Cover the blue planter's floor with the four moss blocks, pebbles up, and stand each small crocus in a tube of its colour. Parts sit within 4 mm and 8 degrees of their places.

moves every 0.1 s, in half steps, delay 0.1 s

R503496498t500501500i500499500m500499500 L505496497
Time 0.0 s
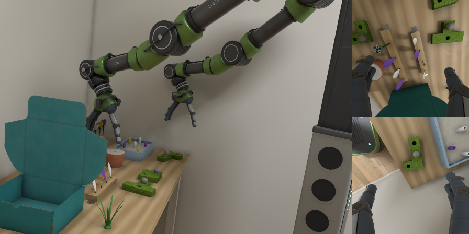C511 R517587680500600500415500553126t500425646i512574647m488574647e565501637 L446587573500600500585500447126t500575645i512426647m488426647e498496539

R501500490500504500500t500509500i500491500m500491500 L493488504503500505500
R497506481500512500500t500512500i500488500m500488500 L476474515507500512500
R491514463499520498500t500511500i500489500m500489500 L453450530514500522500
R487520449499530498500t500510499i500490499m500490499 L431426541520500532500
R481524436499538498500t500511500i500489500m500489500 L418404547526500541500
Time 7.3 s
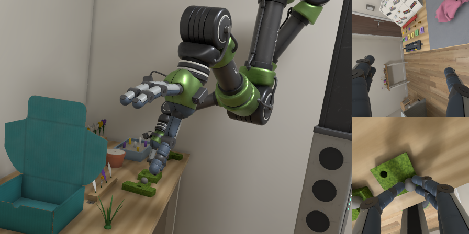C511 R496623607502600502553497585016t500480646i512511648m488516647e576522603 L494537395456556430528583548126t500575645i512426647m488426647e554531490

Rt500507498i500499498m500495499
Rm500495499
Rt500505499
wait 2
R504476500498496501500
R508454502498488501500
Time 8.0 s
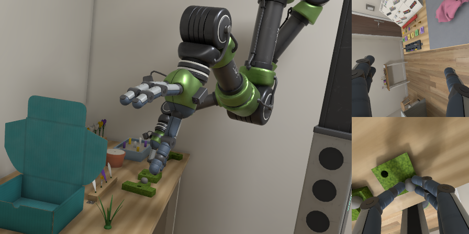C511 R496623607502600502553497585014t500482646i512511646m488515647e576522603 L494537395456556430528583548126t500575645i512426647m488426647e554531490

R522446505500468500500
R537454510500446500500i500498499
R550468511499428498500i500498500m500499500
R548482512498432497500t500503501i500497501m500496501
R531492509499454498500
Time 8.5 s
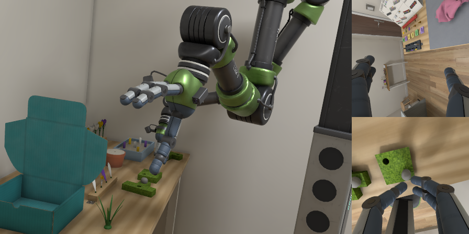C511 R500615608501600502531498595007t500486645i512509645m488511646e582524602 L494537395456556430528583548126t500575645i512426647m488426647e554531490

R515496505t500504501i500497501m500496501
Rt500505500i500496500m500496500
Rt500506500i500497500
Rt500502499m500498499
Rt500503499i500497499m500496499
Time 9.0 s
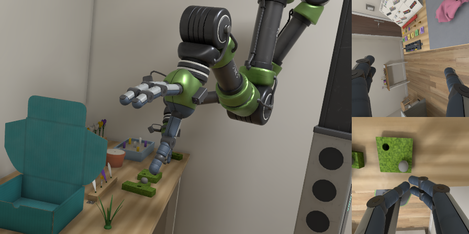C511 R504614609501600502511498599000t500492646i512505647m488505647e582524603 L494537395456556430528583548126t500575645i512426647m488426647e554531490

R500498500500502500500t500498499i500502499m500501499
R499498498500506500500t500486501i500515501m500515501
R496500498500512500500t500477501i500525501m500525501
R493500497500518500500t500475500i500525500m500525500
R491500496501522502500i500519499m500519499
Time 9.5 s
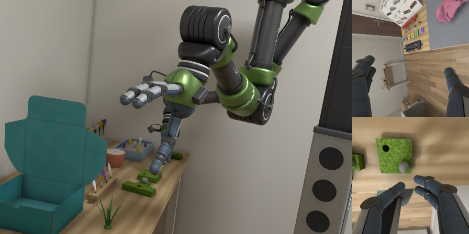C511 R503614609501600502515498599025t500477646i512520647m488520647e582524603 L494537395456556430528583548126t500575645i512426647m488426647e554531490

R491500496501526502500
R488500496501528502500t500497500i500505500
R485500495500532500500m500502500
R484500493500532500500
R484500493500532500500
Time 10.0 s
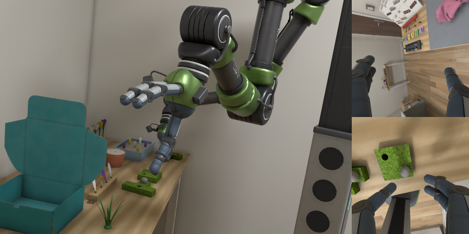C511 R501614608502600502533498594052t500465645i512534647m488534646e583525602 L494537395456556430528583548126t500575645i512426647m488426647e554531490

R487498494501530502500
R488498496501528502500
R491498496501524502500
R493500497501520502500
R496500498500514500500
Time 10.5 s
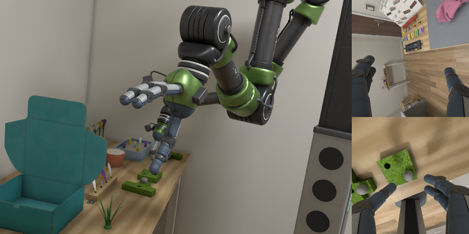C511 R497614607502600502552497585052t500465646i512534647m488534646e583525601 L494537395456556430528583548126t500575645i512426647m488426647e554531490

R497500499500510500500
R499500498500506500500
hold
hold
R503498501
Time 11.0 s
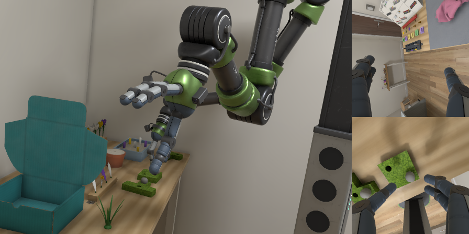C511 R497614606502600502556497583052t500465646i512534647m488534646e583525601 L494537395456556430528583548126t500575645i512426647m488426647e554531490

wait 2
R501512502t500505500i500495500m500495500
R501526502498500501500
R501540502t500505500i500495500
R501544502t500505500i500495500m500495500
R503540501t500505500i500495500m500495500
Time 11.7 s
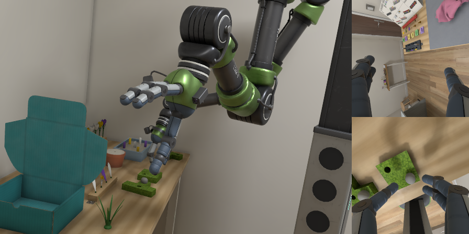C511 R496619606502600502556498583043t500469646i512529647m488529646e580523602 L494537395456556430528583548126t500575645i512426647m488426647e554531490

R503530501t500505500i500495500m500495500
R503518501t500505500i500495500m500495500
Rt500505500i500495500m500495500
R503502501501500502500t500505500i500495500m500495500
Rt500505500i500495500m500495500
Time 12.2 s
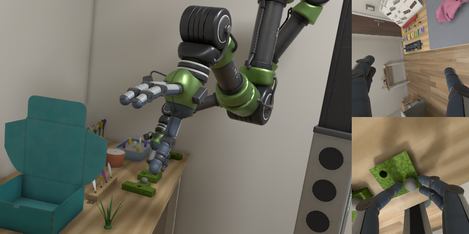C511 R497624606502600502556498583028t500477646i512522647m488522646e577522603 L494537395456556430528583548126t500575645i512426647m488426647e554531490

Rt500505500i500495500m500495500
Rt500505500i500495500m500495500
Rt500505500i500495500m500495500
Rt500500499i500495500m500500501
Rt500503499i500498499m500498499
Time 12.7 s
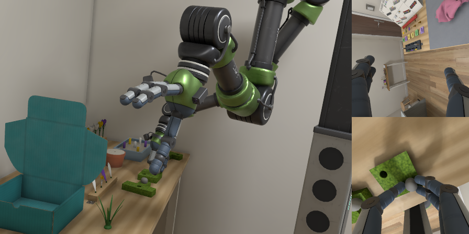C511 R497624606501600502556498583017t500482646i512516647m488517647e577522602 L494537395456556430528583548126t500575645i512426647m488426647e554531490

Rt500504498m500497498
Rt500505499
Ri500498499m500497499
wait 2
R505472504500502500500
R514444510500506500500
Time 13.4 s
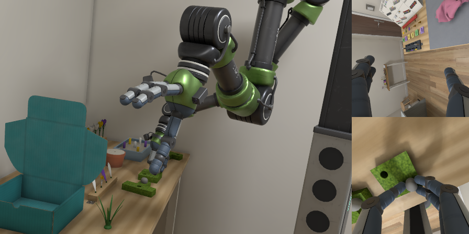C511 R497624606501600502556498583016t500483646i512516647m488517646e578522602 L494537395456556430528583548126t500575645i512426647m488426647e554531490

R539420532500518500500
R569412554500530500500
R595412573500540500500
R609416583500546500500
R613420590500550500500
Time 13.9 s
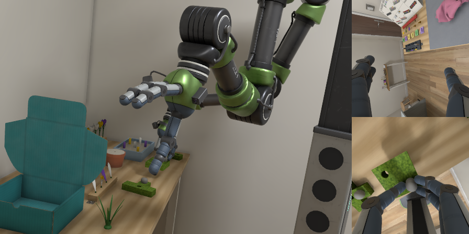C511 R504610613501600502566498575016t500483646i512516647m488517646e594529600 L494537395456556430528583548126t500575645i512426647m488426647e554531490

R614424591500552500500
R614424591500552500500
R614426591502552499500
R616424590502552499500
R614426591502552499500
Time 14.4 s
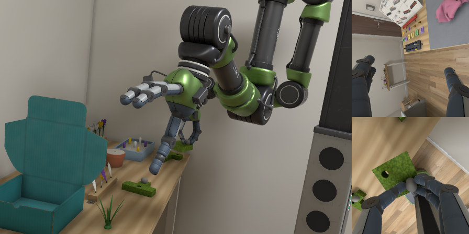C511 R526595631501600501588499548016t500483646i512516647m488517646e615532594 L494537395456556430528583548126t500575645i512426647m488426647e554531490

R613426590502550499500
R608430586502548499500
R593440574502542499500
R574454558502534499500
R547472537
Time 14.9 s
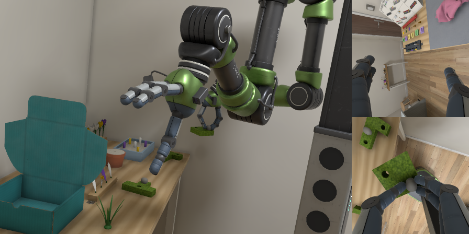C511 R549580649501600501599499514016t500483646i512516647m488517646e623532586 L494537395456556430528583548126t500575645i512426647m488426647e554531490

hold
hold
R504498502
hold
hold
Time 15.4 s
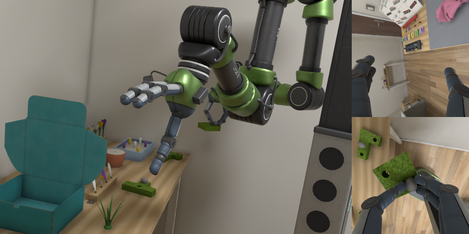C511 R554577652502600502600498507016t500483646i512516647m488517646e624531585 L494537395456556430528583548126t500575645i512426647m488426647e554531490

B502500503
B508501512
B516503525
B525506538
B533508549
B539510559
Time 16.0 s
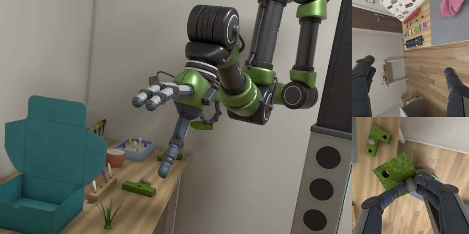C511 R541577650501600502599499514016t500483646i512516646m488517646e614531589 L500536390460556427524583550126t500575645i512426647m488426647e552531489

B544511567
B548512573
B550513576
B550513578
B550513577
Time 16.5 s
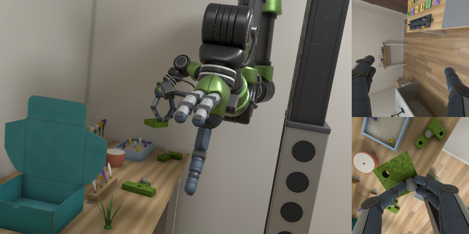C511 R490577637501600502592498538016t500483646i512516646m488517646e577531595 L514536374480556420512583555126t500575645i512426647m488426647e541531483

B548512573
B544511567
B538510560
B532508550
B525506538
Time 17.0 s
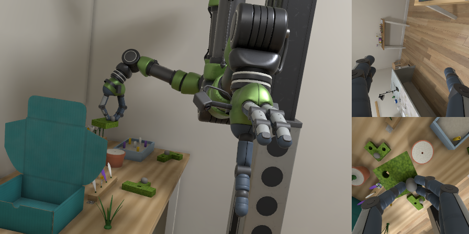C511 R443578609501600503579498561016t500483646i512516646m488517646e538531592 L533537362501556417497583556126t500575645i512426647m488426647e532531474

B517503526
B508501513
hold
hold
hold
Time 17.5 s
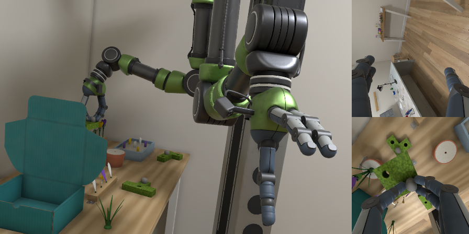C511 R430577598501600503574498567016t500483646i512516646m488517646e527531588 L541537359508556418492583556126t500575645i512426647m488426647e530531471

hold
hold
hold
hold
hold
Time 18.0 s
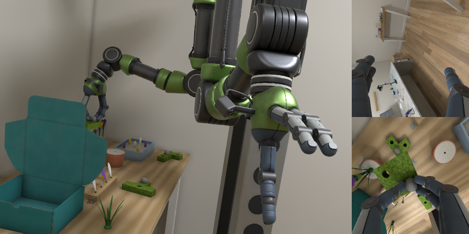C511 R430577598500600503574498567016t500483646i512516646m488517646e526531589 L541537359508556418493583556126t500575645i512426647m488426647e530531471

hold
R516506521500510500500
R528514544500522500500
R546526573500538500500
R560532595500550500500
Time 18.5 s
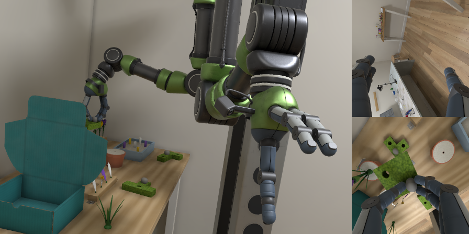C511 R432579602501600503578498562016t500483646i512516646m488517646e529531587 L541537359508556417492583555126t500575645i512426647m488426647e530531471

R571538609500558500500
R575540616500560500500
R574540619502562499500
R575542620502562499500
R575540620502564499500
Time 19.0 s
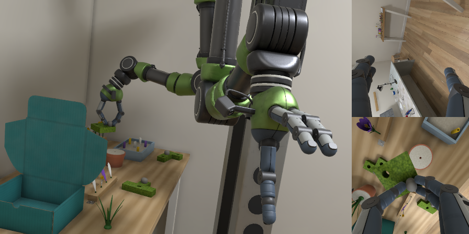C511 R445585621501600501595498531016t500484646i512516646m488517646e534530581 L541537359508556418492583555126t500575645i512426647m488426647e530531471

R578540621502564499500
R580538620504564500500
R580536620504564500500
R582534619504564500500
R581532617504564500500
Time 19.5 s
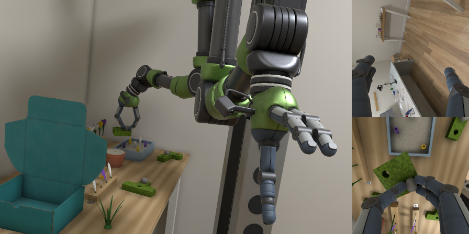C511 R460593644502600501599498488016t500484646i512516646m488517646e530530575 L541537359508556418492583556126t500575645i512426647m488426647e530531471

R577536612504562500500
R570540605504558500500
R552548579504544500500
R533548553502528499500
R517536527502514499500
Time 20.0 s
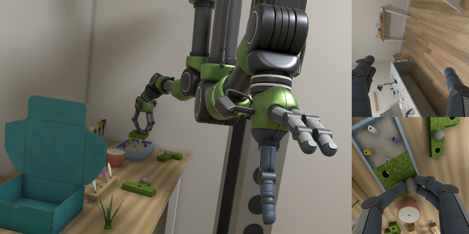C511 R475601665502600502586499450015t500484646i512516646m488517646e523531578 L541537359508556418492583555126t500575645i512426647m488426647e530531471

R507520512
hold
hold
hold
hold
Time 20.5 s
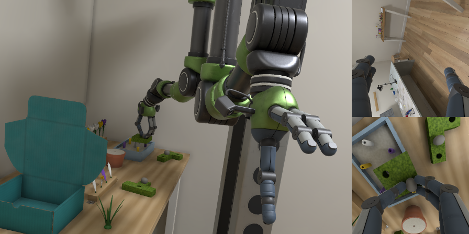C511 R477605669503600502583499444015t500484646i512516646m488517646e522531580 L541537359508556417492583555126t500575645i512426647m488426647e530531471

hold
R500500500
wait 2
R497502499
R493502500
R489504502501498502500
R488504503
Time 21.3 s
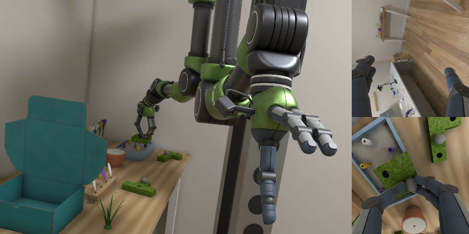C511 R476606668503600502583499444015t500484646i512516646m488517646e522531580 L541537359508556417492583555126t500575645i512426647m488426647e530531471

R487504501
R487504501
R488508500
R491510501
R494512501
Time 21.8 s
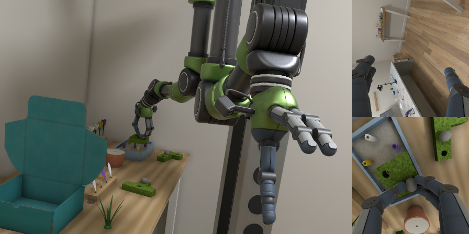C511 R473607668502600503584500445015t500484646i512516646m488517646e522531581 L541537359508556417492583555126t500575645i512426647m488426647e530531471

R497514502
R497514502
R499514503
R500514500
R502516499
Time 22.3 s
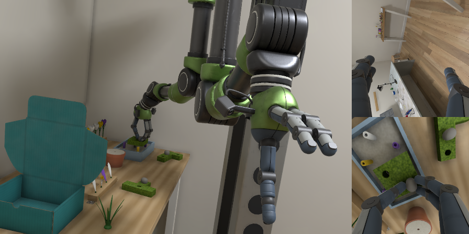C511 R472610669502600503584500445015t500484646i512516646m488517646e522531582 L541537359508556417492583555126t500575645i512426647m488426647e530531471

R500516500
R501514502
R501514502
R503516501
R500516500
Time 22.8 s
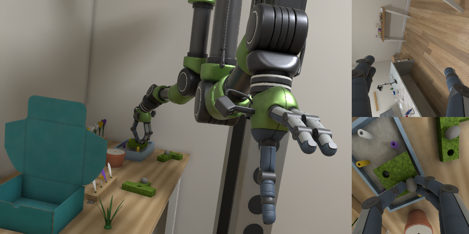C511 R472613669502600503584500445015t500484646i512516646m488517646e521532583 L541537359508556417492583555126t500575645i512426647m488426647e530531471

R500516500
R500514500
R501514502
R503510501
hold
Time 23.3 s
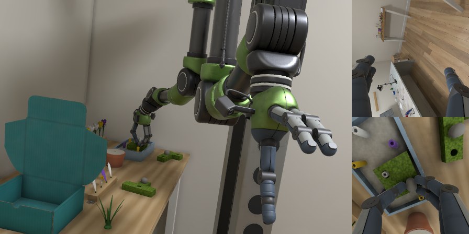C511 R472616669502600503584500445015t500484646i512516646m488517646e521532584 L541537359508556417492583555126t500575645i512426647m488426647e530531471

hold
hold
R500498500t500502500m500498500
R501492502t500501500i500499500m500499500
R508472502t500499500i500501500m500501500
R524456504500504500500t500497500i500503500m500503500
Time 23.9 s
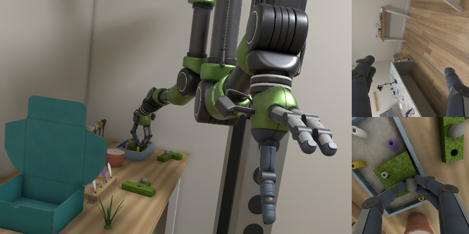C511 R473616669502600503584500445016t500483646i512516647m488517647e521532584 L541537359508556417492583555126t500575645i512426647m488426647e530531471

R567458510498512501500t500496500i500504500m500504500
R612476517496520500500t500493500i500507500m500507500
R643500524494526501500t500486500i500514500m500514500
R648520525494528501500t500486500i500514500m500513500
R625526523496524500500m500510500
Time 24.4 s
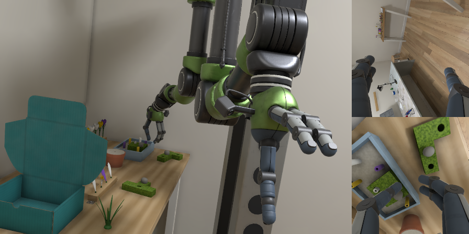C511 R490611671501600500577499437037t500472646i512526647m488527647e521531579 L541537359508556418492583555126t500575645i512426647m488426647e530531471

R596526518496518498500
R557518512498512497500
R529510505
hold
hold
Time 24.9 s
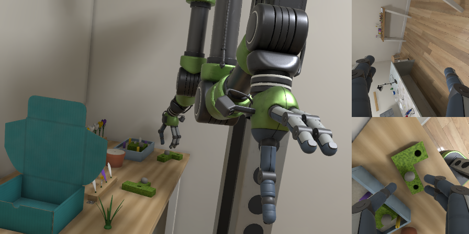C511 R505615674502600498570498429051t500465646i512534647m488534647e518531580 L541537359508556417492583555126t500575645i512426647m488426647e530531471

hold
hold
R499514503t500506500i500495500m500495500
R498528504500498500500
R498542504i500495500m500495500
R498546504t500506500i500495500m500495500
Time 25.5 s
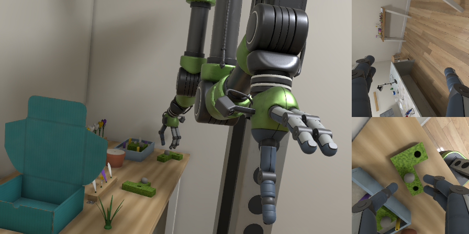C511 R505616674502600498570497429045t500469646i512531647m488531647e518531581 L541537359508556417492583555126t500575645i512426647m488426647e530531471

R499542503t500506500i500495500m500495500
R498532501t500506500i500495500m500495500
R500520500t500506500i500495500m500495500
Rt500506500i500495500m500495500
Rt500506500i500495500m500495500
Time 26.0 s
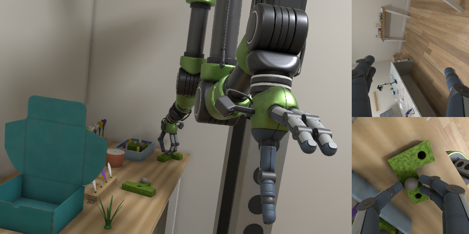C511 R505624674502600498571497429028t500478646i512523647m488523647e518532585 L541537359508556417492583555126t500575645i512426647m488426647e530531471

R501500502t500506500i500495500m500495500
Rt500507500i500495500m500495500
Rt500501499i500499500m500495500
Rm500495500
Rt500506498i500496499m500498499
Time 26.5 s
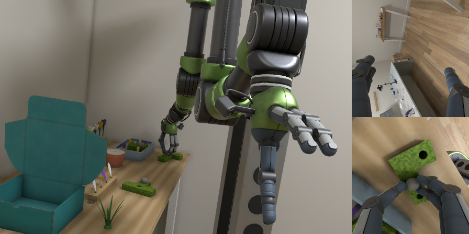C511 R505624674502600498571497429019t500482646i512520647m488517647e518532585 L541537359508556417492583555126t500575645i512426647m488426647e530531471

Rt500508498
Ri500496499
Rt500506498m500498499
Rm500497499
Rt500504499
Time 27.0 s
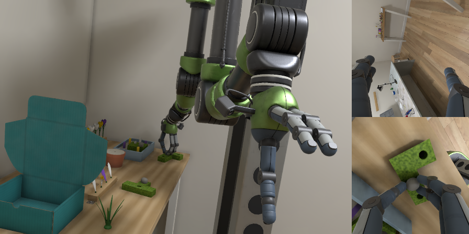C511 R505624674502600498571497429017t500485646i512520647m488518647e518532585 L541537359508556417492583555126t500575645i512426647m488426647e530531471

hold
R500496500
R498474501500496500500
R494450499500492500500
R480428494501474502500
R463418486501454502500
R448422481501436502500
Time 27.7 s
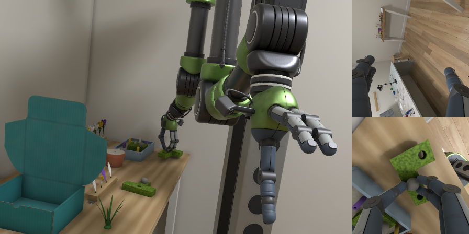C511 R503616674502600499576498435017t500485646i512520647m488517647e518531581 L541537359508556417492583555126t500575645i512426647m488426647e530531471

R441430478501428502500i500495498
R438442477501422502500
R436452477502420503500
R434464478501420502500
R431472477499420503500
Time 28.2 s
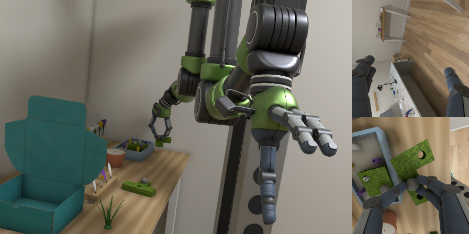C511 R492604670502600501597499475016t500485646i512520647m488517646e519531581 L541537359508556417492583555126t500575645i512426647m488426647e530531471

R431480477501420502500
R431484477501420502500
R433488476501418502500
R433492476500418500500
R433496476500418500500
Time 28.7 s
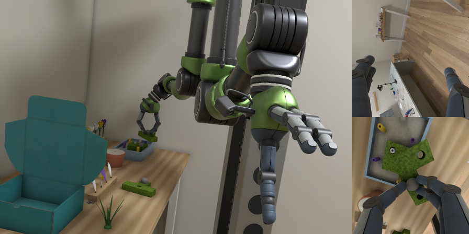C511 R478600665500600503595499530016t500485646i512519647m488517646e519532587 L541537359508556417492583555126t500575645i512426647m488426647e530531471

R433500476502420499500
R436508477502424499500
R442516480502430499500
R457528484500446500500
R473536491500466500500
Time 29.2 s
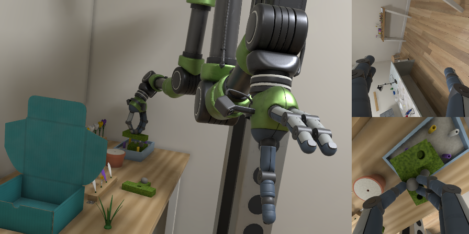C511 R465601661499600504566497575016t500485646i512519647m488517646e515532596 L541537359508556417492583555126t500575645i512426647m488426647e530531471

R487532494500482500500
hold
hold
hold
hold
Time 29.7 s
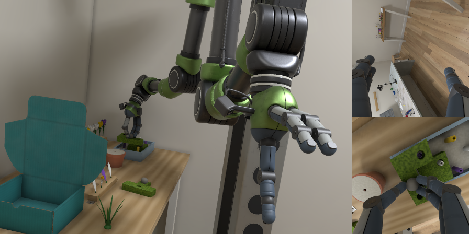C511 R461606660499600504553497585016t500485646i512519647m488517646e513531599 L541537359508556417492583555126t500575645i512426647m488426647e530531471

R503508501497504502500
R506516501495508503500
R506524501
R506526501
R503518501
